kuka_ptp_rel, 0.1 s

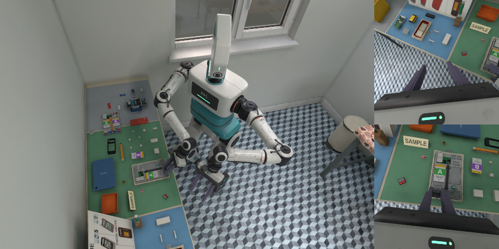R joints 91 -15 -106 67 -111 88 116, 520 79 875, 44 -25 -86, -50 -87 0, 25. L joints 95 70 -90 115 -109 75 52, 527 337 982, 50 4 -87, 7 -100 0, 70. Torso joints 347. Base. Camera 950 604 2122, -47 -42 -77, -71 71 5

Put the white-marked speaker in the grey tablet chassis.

R: PTP_REL {A1 -0.06, A2 -0.14, A3 0.00, A4 -0.22, A5 -0.02, A6 -0.01, A7 -0.07}
R: GRIP(22.0)
